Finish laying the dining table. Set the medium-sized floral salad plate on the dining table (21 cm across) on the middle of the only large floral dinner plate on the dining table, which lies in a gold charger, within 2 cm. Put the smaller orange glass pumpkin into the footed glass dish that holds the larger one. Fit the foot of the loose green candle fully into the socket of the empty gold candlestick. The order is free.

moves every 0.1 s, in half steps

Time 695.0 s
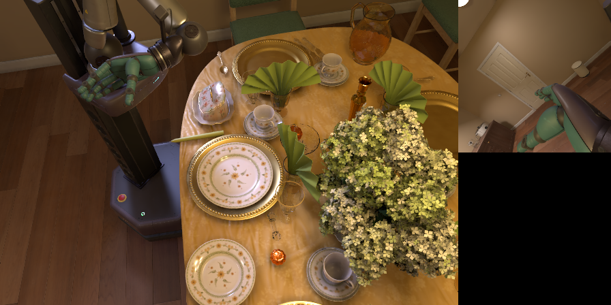C556 R425634377466511406406504534096t515488623i521606624m504606625r487607622l472604602e413593471

R497500501t500501500i500499500m500499500r500499500l500499500
R501512494501500498500t500512501i500488501m500488500r500488500l500491505
R508530486502498495500t500511501i500486501l500492504
R520560474502496490500t500514501i500487501m500488500r500489500
R531590464500490485500t500513500i500488500m500488500r500488500l501489503
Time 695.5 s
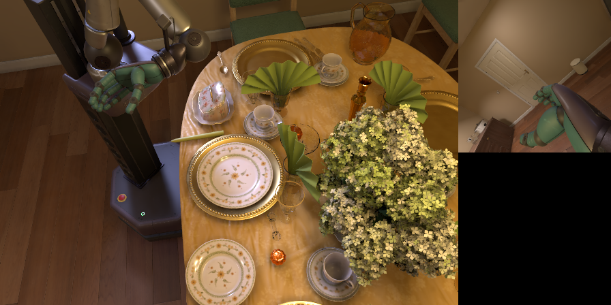C556 R428641374468513406406507533074t515502625i521590626m504593625r488593622l473593608e417594471

R537614457497484477500t500512500i500489500m500488500r500488500l500487502
R535626456495476472500t500512500i500490500m500488500r500488500l500488501
R532632457493468466500t500511500i500488500m500488500r500488500l500492499
R529636460492460464500t500510500i500488500m500488500r500488500l500492499e546526494
R526636461494454460500t500509500i500494500m500488500r500489500l500491500e545526496
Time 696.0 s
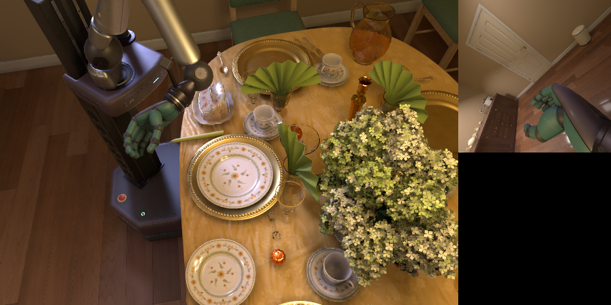C556 R436667365489512401405528514040t515518625i521573626m504575625r488575622l473577609e432601468

R525636463498452460500t500508500i500494500m500495500r500494500l500495500
R524636465509452460500t500503500m500496500r500496500l500496500
R522638466521454463500t500499500i500498500m500499500
R520638470538460464500t500505499i500496499m500497499
R517634471552470466500t500502500i500500499m500499500
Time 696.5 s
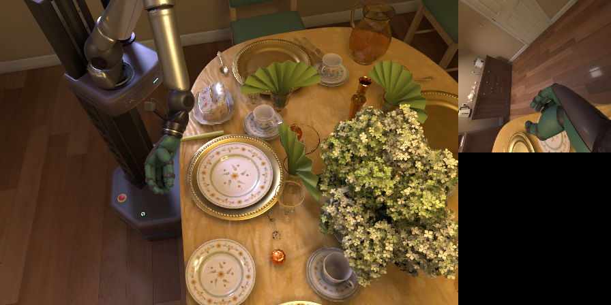C556 R444702356530520407420558486025t515526624i521566625m504567625r488568622l473570609e444609464

R516616474557480471500
R512590477554490478500
R513572482548496480500i500500501
R513562482545500483500
R511558481545502483500
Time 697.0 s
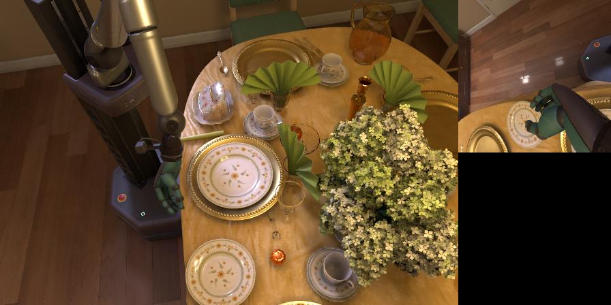C556 R448723351540547421432572508026t515526625i521567626m504567625r488568622l473570609e435607441

R511558481544504485500
R512564479545506483500
R518582475551508479500
R524596471555512474500
R528602466551510474500e397608352
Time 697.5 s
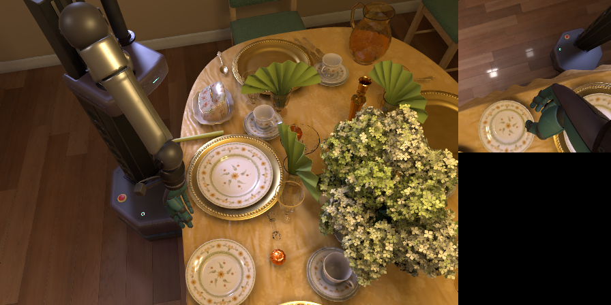C556 R453741346544567440445573541026t515526625i521567626m504567625r488568622l473570609e413615410

R527596468538508479500e411616375
R519574476521504487500e442594415
R514548484e473562453
R508528492e491536476
R506518496e496524485
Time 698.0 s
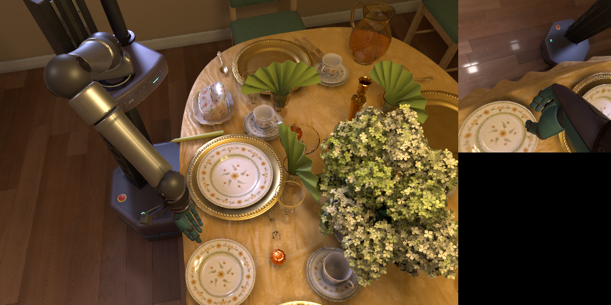C556 R457755342548571448451571552026t515526625i521567626m504567625r488568622l473570609e401633392

Re497514492
R500504500
hold
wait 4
R498496504
hold
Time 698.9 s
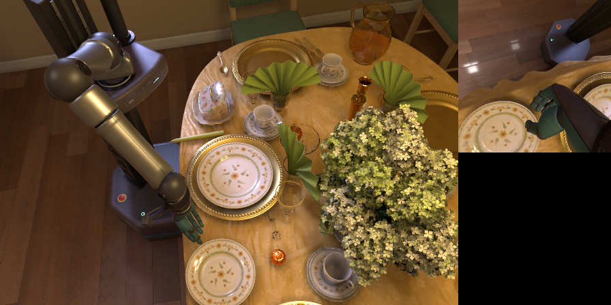C556 R457756341548571448451571551026t515526625i521567626m504567625r488568622l473570609e400635391

hold
hold
R485508494501500498500
R476520485
R479534482
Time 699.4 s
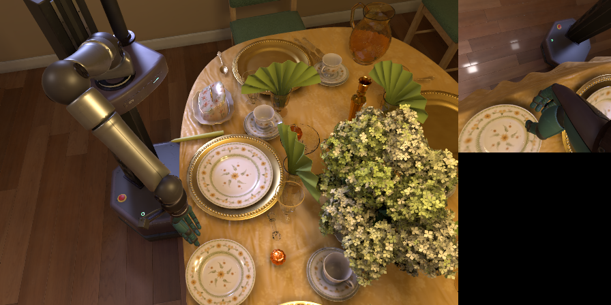C556 R455758340549571448452571552026t515526625i521567626m504567625r488568622l473570609e399636390

R496540485
R509534484
R515524485
R519512482
R522504481
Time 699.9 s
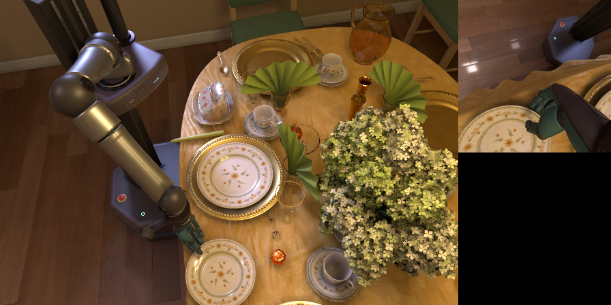C556 R457764336549571448452571552026t515526625i521567626m504567625r488568622l473570609e400643387

R522500479
R519498482
R512498488
hold
hold
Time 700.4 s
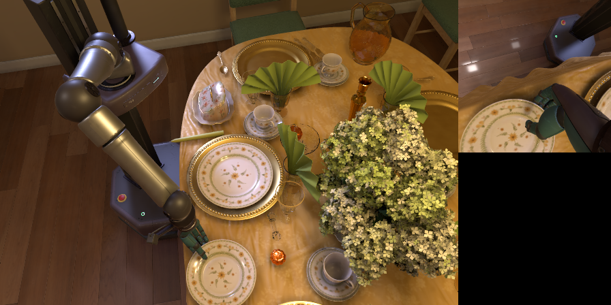C556 R460764332549571448452571552026t515526625i521567626m504567626r488568622l473570609e402646386

hold
Rt500506500i500493500l500495500
hold
Ri500498500l500495500
Rt500505500i500501499l500495500
Rt500505500l500495500
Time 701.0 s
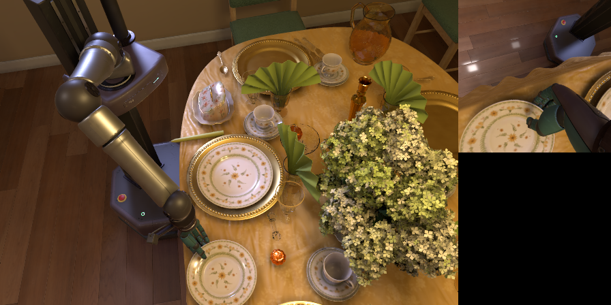C556 R460764332549570448452571552018t515533625i521565626m504567626r488568622l472563609e402646386

R499498502t500505500l500495500
Rt500505500l500495500
Rt500505500l500495500
Rt500505500l500499500
Rm500499500r500499500l501503500
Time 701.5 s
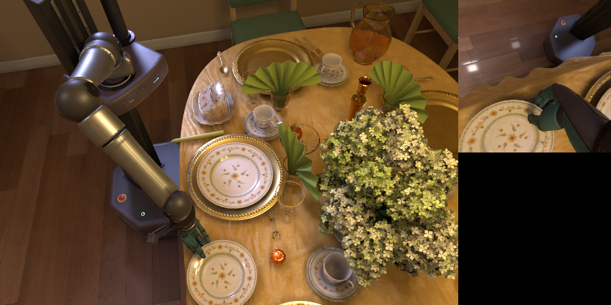C556 R460764332549571448452571552011t515541625i521566626m504567626r488568622l472557609e402646386

Rt501507497i500495499m500497499r500498499l501505500
Rt502516492i499489497m500494498r500497499
Rt503525487i499484495m500492497r500496499
Rt503522487i499485494m500493497
R499494502495500496500t503519489i499484494m500493497r500497499l500498499
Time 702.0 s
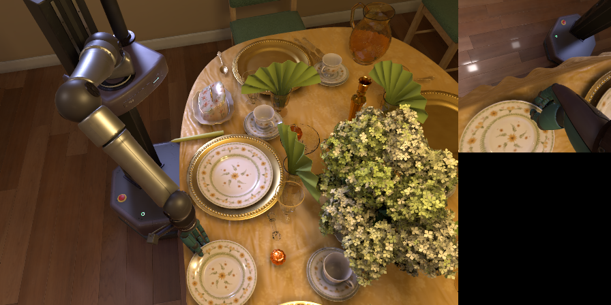C556 R460764332549570448452571552000t516551620i521562625m504564624r487565621l473562610e402646386

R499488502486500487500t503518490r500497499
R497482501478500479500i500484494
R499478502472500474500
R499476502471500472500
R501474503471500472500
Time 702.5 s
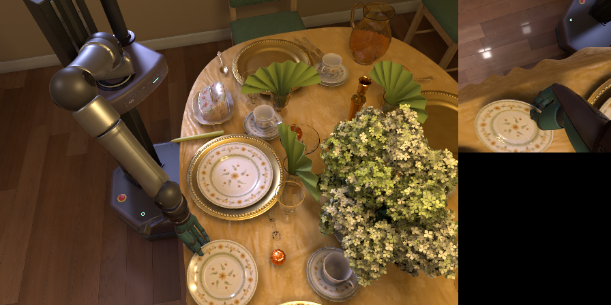C556 R461760331559551437465586537000t516550621i521562625m504563624r487563620l473560609e402640389

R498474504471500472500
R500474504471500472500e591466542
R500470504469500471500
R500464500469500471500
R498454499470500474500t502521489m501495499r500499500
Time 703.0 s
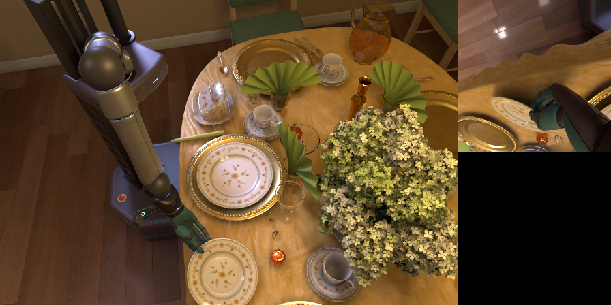C556 R461753332567522429485598516000t516547622i521561624m504563624r487562620l473560609e419633397

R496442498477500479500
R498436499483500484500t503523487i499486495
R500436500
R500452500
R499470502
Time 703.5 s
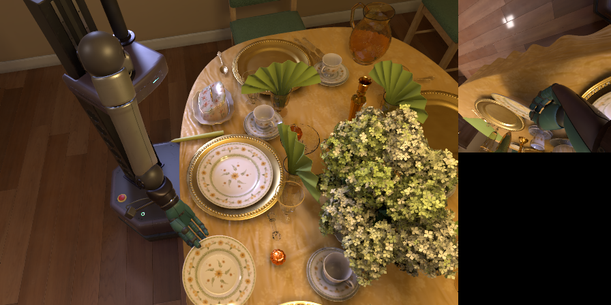C556 R461740331568510427494600507001t515547622i521562625m504564625r487562620l473560609e420627402

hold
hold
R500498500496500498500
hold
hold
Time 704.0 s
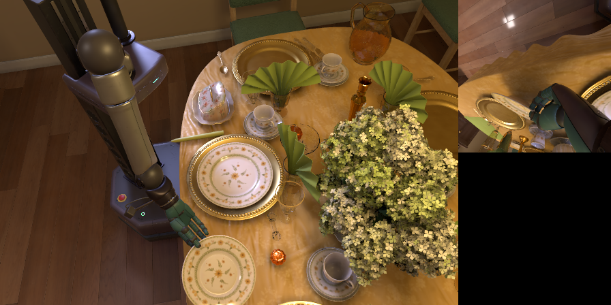C556 R461740331568509427494600506001t515547622i521562625m504564625r487562620l473560609e420626403

hold
R497494527499488497500
R497490551499474497500
R495488575499464497500
R496488583498458499500
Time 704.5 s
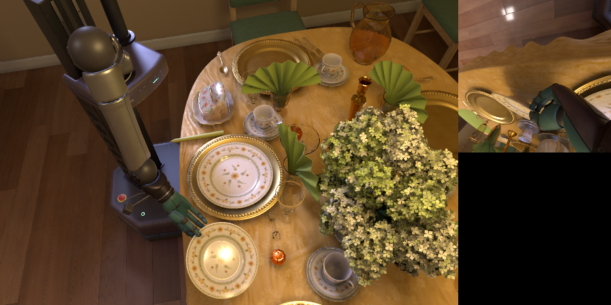C556 R461739341579509439493600506001t515547622i521562625m504564625r487562620l473560609e416624403

R497492591498456499500
R498492593498454499500
R499494596499454497500
R497494595499456497500
R499494596497456497500t505524486m500493497r500499500
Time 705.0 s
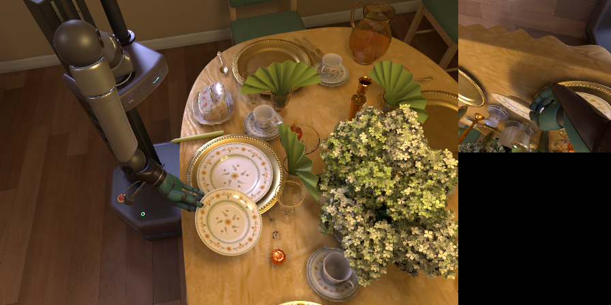C556 R462737363595509469492600503001t516547622i521562625m504564625r487562620l473560609e410620403

R499494596497454497500
R501496597499454497500
R501498597498454499500
R502500595498456499500
R504502594499456497500
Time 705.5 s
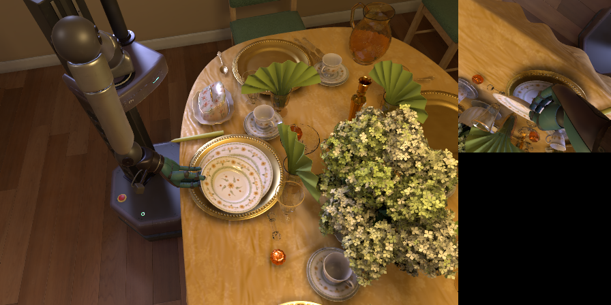C556 R462737386600509504491600499001t516547622i521562625m504564624r487561620l473560609e409619405

R508508587501460498500
R510516577501466498500
R508532552
R504548526
R499558506498498499500
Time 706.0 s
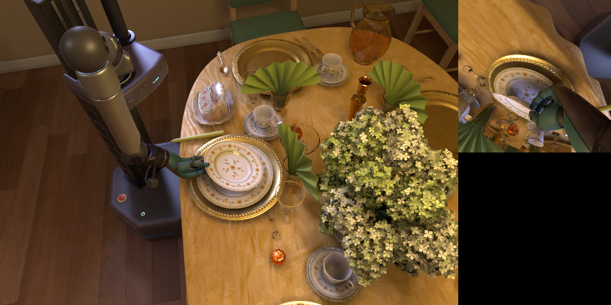C556 R464744399597509522491600498001t516547622i521562625m504564624r487561620l473560609e412623402

R497558501499498502500
R500546500497500512500
R499532502494500524500
R501520503492500534500t504523487r500498500
R501512503491500540500
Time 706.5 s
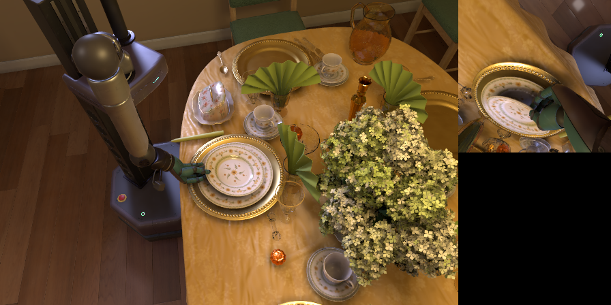C556 R464754399595522522479598494000t516548621i521562625m504563624r487561620l473560609e417627400

R501508503490500542500
R501508503489502543500t503521488i499484494r501497499
R503508503489502543500
R504508502489502543500t503519489
R504506500489500543500
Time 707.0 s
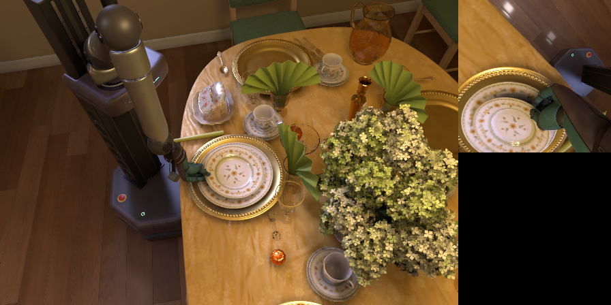C556 R464758399580557518445582487000t517550620i521562625m504562624r488561621l473560609e430620415

R504506500490500542500
R504502500489500539500
R502500501492502534500t503517491r500496499
R500500500495502522500
hold
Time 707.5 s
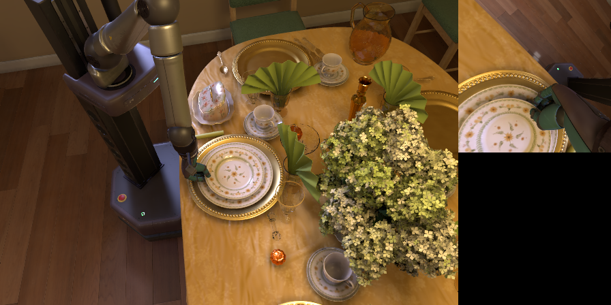C556 R465759399564575515427566482000t517551620i521562625m504563624r488562621l473560609e449621436

hold
Rt502516492i499483494m500494498r501494498
hold
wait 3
R496500498
hold
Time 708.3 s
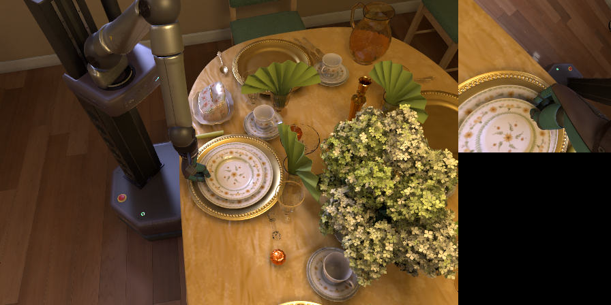C556 R465759399564576514426565483000t517551620i521562625m504562625r488562621l473560609e450622437

hold
hold
R497498501501500503500t502511494i499487495m500496498r500495498
R497496501t500504498i500496498m500498499r500498499
R497494501t500499500i500501500m500501500r500501500l500501500
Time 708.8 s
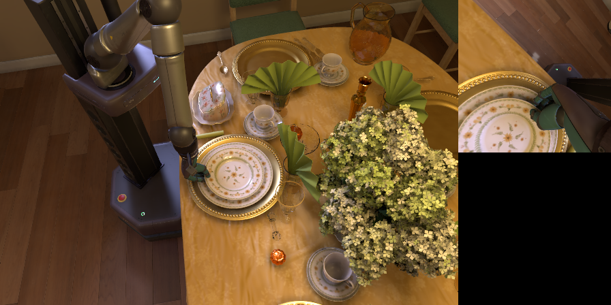C556 R464759399563576514426564483000t516551620i521563625m504563625r488562621l473560609e450622437

R496494500t500497500i500503500m500503500r500503500l500504500
R490492498t500495501i500504500m500505500r500505500l500505500
R482490496
R472488494
R466484492t500499500r500498500
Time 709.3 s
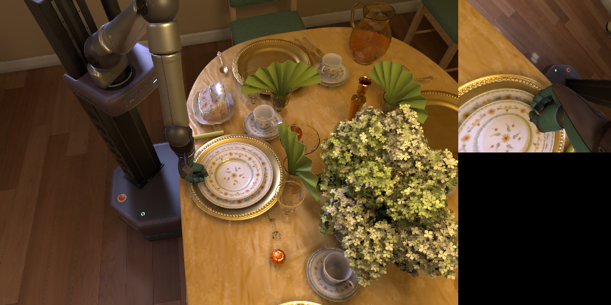C556 R461757398563577515425564483007t516546621i521568625m504568625r488568621l473565609e449621437

R464474493t500498500m500499500r500496500
R462462492t499490502i500497500m500496500r500497500l500501500
R466450493t499487503i500496500r500499500
R469450495t499488502
R482464496t500492501l500501501
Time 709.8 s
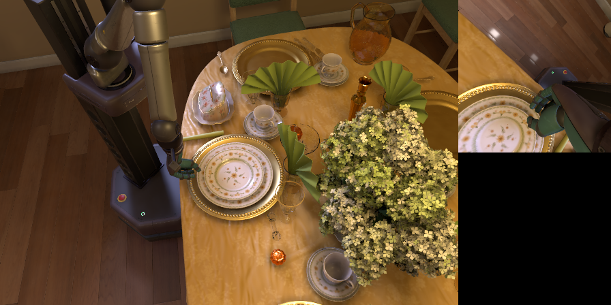C556 R454748397563577515425564483017t515533624i521564625m504565625r488564621l473566609e443614439

R490482498t500496501
Rt500498501
hold
hold
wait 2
R500494496495486496500t500488500i500512500m500512500r500510500l500511500
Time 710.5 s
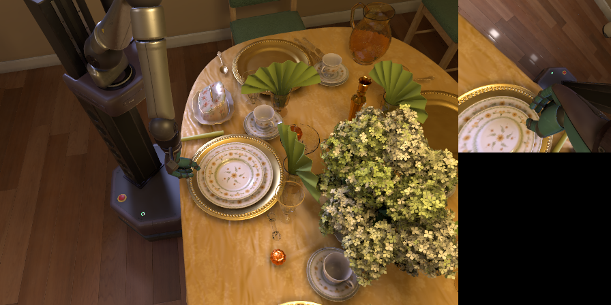C556 R453747396563577515425564482020t515530625i521565625m504565625r488565621l473567610e442613440

R506490487492470494500t500476500i500522500m500521501r500518501l499523500
R516490474486452492500i500521500
R528492462483440490500m500512500r500513500l501511499
R539496452481434489500r500508499l501502499
R546496446478432490500
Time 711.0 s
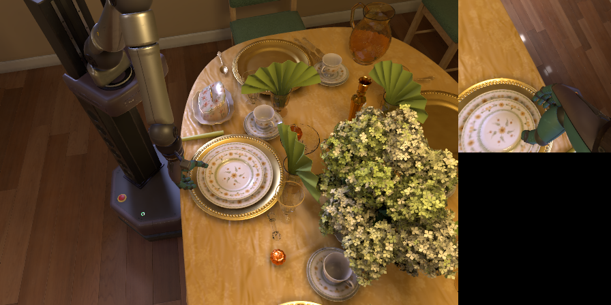C556 R459745389558575531445565447066t515506625i521587625m504587625r488586622l472589609e436611434

R551498444477432492500
R556500442475432493500
R561500442474432495500
R563498438471434496500
R564498439470434498500
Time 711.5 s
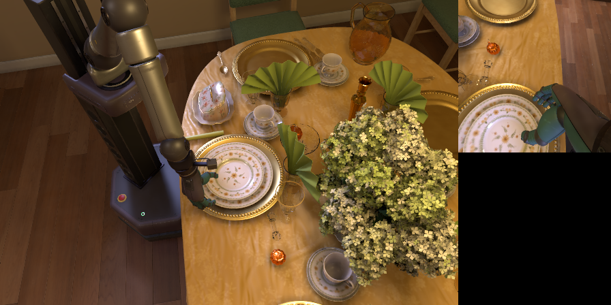C556 R471746378543580542480554418066t515506625i521587625m504587625r488588621l472590609e433615423

R565498437468436499500
R567498438467436501500
R567496438466436502500
R568496441465436504500
R567496442463438503500
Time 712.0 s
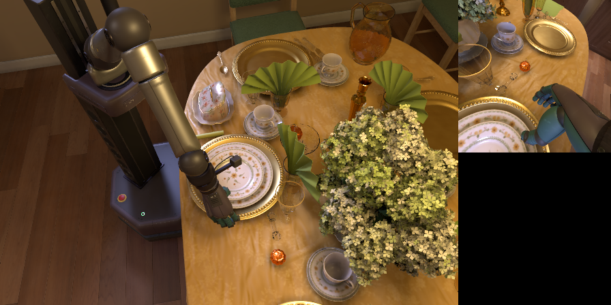C556 R487746362518592535530529409066t515506625i521587625m504587625r488588621l472590609e434622415

R567496442461440504500
R567494442460440506500
R566494444459440508500
R566494444458442510500
R563494447458444510500
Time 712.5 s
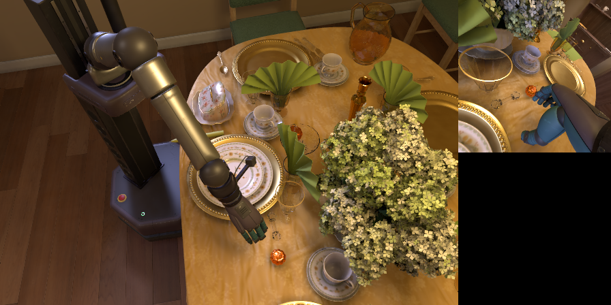C556 R500745349502599512566508425066t515506625i521587625m504587625r488588621l472590609e437631410

R562496449458444512500
R559496452455446513500
R556498453454446515500
R554498458452448514500
R548502462451450516500
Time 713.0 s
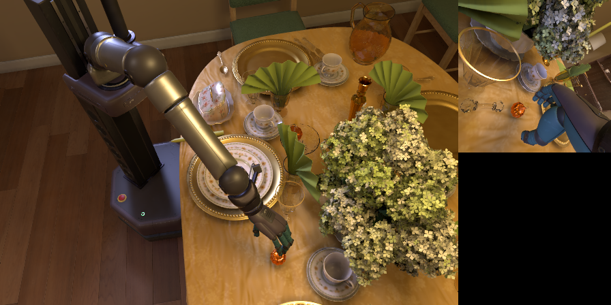C556 R514745335492596472593497463066t515506625i521587625m504587625r488588621l472590609e440641406

R539506471453454516500
R529512480458458516500
R516514489471470511500
R504514495482484505500
R498516499493494501500
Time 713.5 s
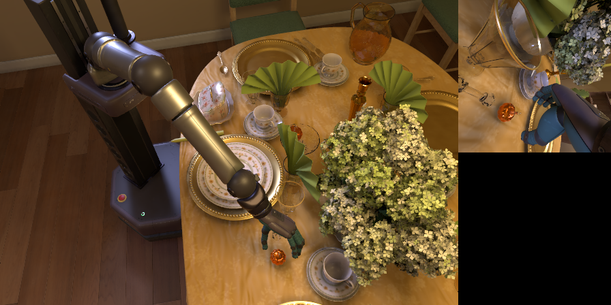C556 R519747330494585448599500487066t515506625i521587625m504587625r488588621l472590609e443647405

R497516501
hold
hold
R499500502
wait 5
R497496501
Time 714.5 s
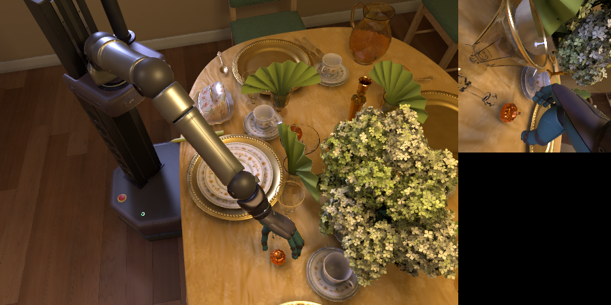C556 R520749330494585447599500488066t515506625i521587625m504587625r488588621l472590609e443649404

hold
hold
hold
R497522501
R495544502
R495562502
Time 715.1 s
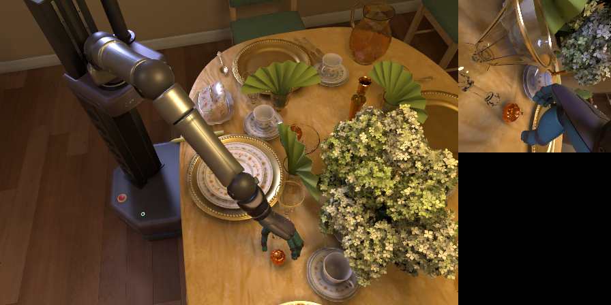C556 R519753330494585448599500488066t515506625i521587625m504587625r488588621l472590609e443651403

R496558500
R497552501
R497544501
R499536502
R499528502
